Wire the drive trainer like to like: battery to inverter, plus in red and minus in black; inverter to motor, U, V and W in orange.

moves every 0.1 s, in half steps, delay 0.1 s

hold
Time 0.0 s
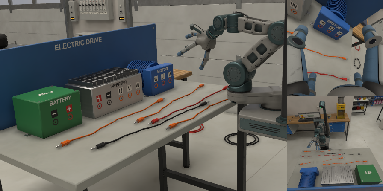C516 R557583738457560568586502552161t500407658i593500658m500593658r407500658e635552644

Re504500506
Re512502515
hold
hold
hold
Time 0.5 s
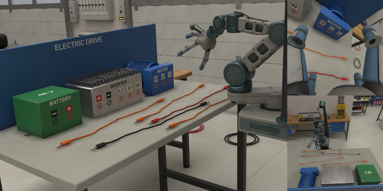C516 R557583738457560568585502552161t500407658i593500658m500593658r407500658e637553646

hold
B500500503
B500500509
B500500517
B500500525
B500500532
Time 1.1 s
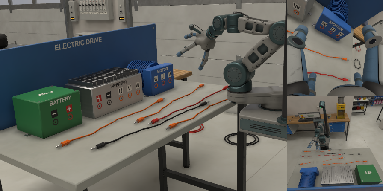C516 R555583736456560567584502554161t500407658i593500658m500593658r407500658e637553645

B500500538
B500500544
R499500497 B500500550
B500500556
B500500561
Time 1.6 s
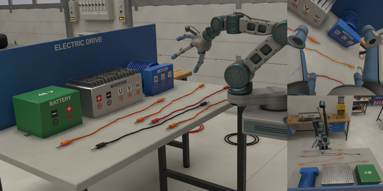C516 R545583720446560559575502566161t500407658i593500658m500593658r407500658e639553643

B500500566
B500500570
B500500574
B500500577
B500500580
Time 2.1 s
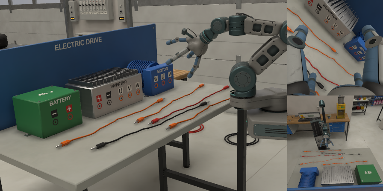C516 R533583691433560544556502583161t500407658i593500658m500593658r407500658e644552641

B500500582
B500500584
B500500585
B500500585
B500500584
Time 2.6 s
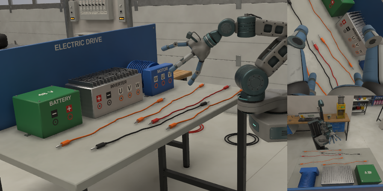C516 R529583654423560521528502596161t500407658i593500658m500593658r407500658e650552639

B500500584
B500500582
B500500580
B500500576
B500500573
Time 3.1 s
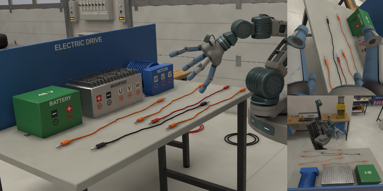C516 R537583616420560497497502600161t500407658i593500658m500593658r407500658e656552640

B500500569
B500500565
B500500559
B500500553
B500500547
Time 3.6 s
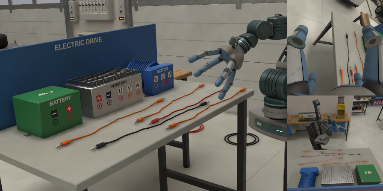C516 R551583589423560476472502596161t500407658i593500658m500593658r407500658e661552642

B500500542
B500500536
B500500529
R497500501 B500500521
B500500514
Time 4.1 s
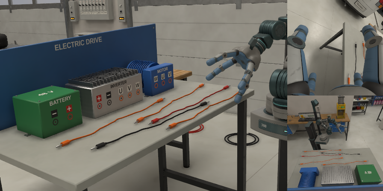C516 R563583574428560465458502591161t500407658i593500658m500593658r407500658e664552644

R497500501 B500500507
B504500502
B516500499
B531500499
B544500499
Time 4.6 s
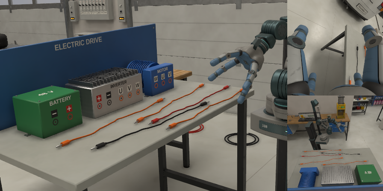C516 R564582571429559463455502589161t500407658i593500658m500593658r407500658e662553642

B552500500
B557500500
B557500500
R500500500 B552500500
B542500500
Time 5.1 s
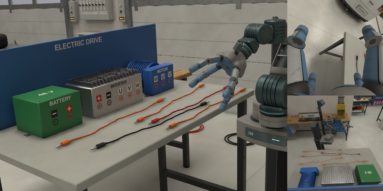C516 R543583551429560463456502590161t500407658i593500658m500593658r407500658e642553623

B530500500
B515500500
B504500497
B500500490
B502500480
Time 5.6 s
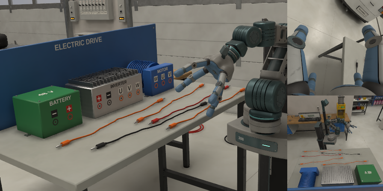C516 R532583542429560463456502590161t500407658i593500658m500593658r407500658e631552614

R496502499 B504500470
B506500461
R499500502 B506500454
B507500447
R499500502 B508499440
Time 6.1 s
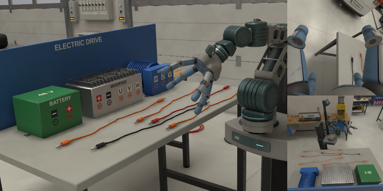C516 R521583552425560472467502594161t500407658i593500658m500593658r407500658e628553611

B510499434
R497500501 B510499429
B511499425
B511499421
B512499419
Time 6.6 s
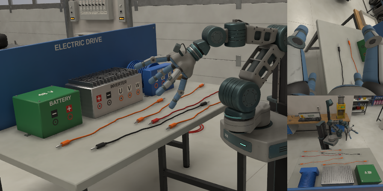C516 R500583576420560492491502600161t500407658i593500658m500593658r407500658e619553606

B512499418
B511499419
B511499420
B511499422
B511499425
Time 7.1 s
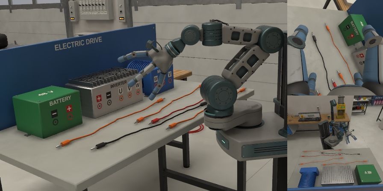C516 R484583611421560516522502598161t500407658i593500658m500593658r407500658e606553604

B510499429
B509499434
B508499441
B508499448
B507499455
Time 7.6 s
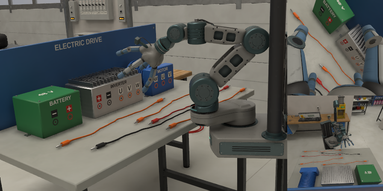C516 R480583644428560536547502588161t500407658i593500658m500593658r407500658e596553605

B505499463
R501500498 B503499472
B502499481
B502499490
R501500498
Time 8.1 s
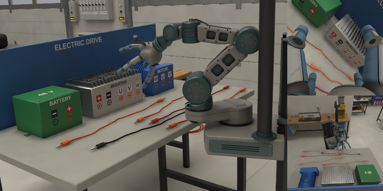C516 R481583660434560545558502582161t500407658i593500658m500593658r407500658e591553607

hold
hold
hold
hold
R507484498503496497500t500512500i488500500m500488500r512500500 B500500500
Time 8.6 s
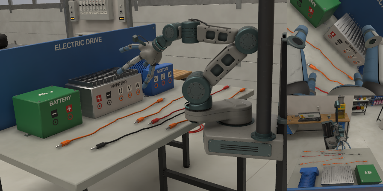C516 R481583660434560545558502581161t500407658i593500658m500593658r407500658e590553607

R512470496507492492500
R516468495513486487500t500511499i489500499m500489499r511500499
R516474495516480482500t500510499i490500499m500490499r510500499
R516482497520478479500t500512500i489500500m500489500r511500500
R514488496520476477500t500512500i488500500m500488500r512500500
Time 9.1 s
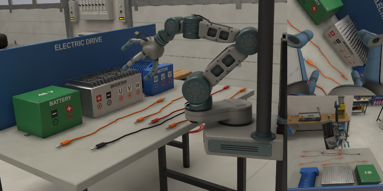C516 R484577659435561544550491586138t500422657i579500658m500579657r421500657e591554606

R510492495520476477500t500513500i488500500m500488500r512500500
R509494497520474477500t500512500i488500500m500488500r512500500
R509496497520474479500t500512500i488500500m500488500r512500500e501500511
R511498497520474479500t500512500i488500500m500488500r512500500e503500516
R511498499520474479500t500512500i488500500m500488500r512500500
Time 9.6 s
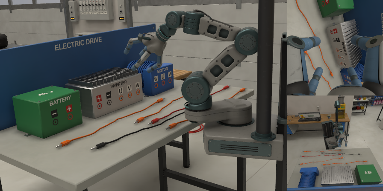C516 R487575658438566542525466591100t500442657i561500658m500561658r439500658e590553605

R509500499520474479500t500512500i488500500m500488500r512500500
R507502498520474479500t500512500i488500500m500488500r512500500
R509504497520474479500t500512500i488500500m500488500r512500500
R509504497517472480500t500512500i487500500m500487500r513500500
R509504499517472480500t500505500i488500500m500487500r513500500
